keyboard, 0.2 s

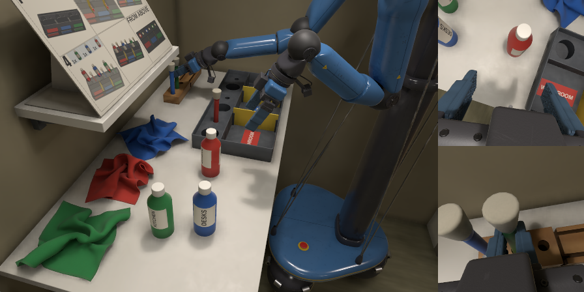R -162 596 1259, -82 54 21, 25 0 97, 17. L 103 470 742, -47 88 4, 8 0 100, 94. Base. Camera 704, 2 62 79, 100 -3 0

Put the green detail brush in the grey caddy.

R> r9 x16
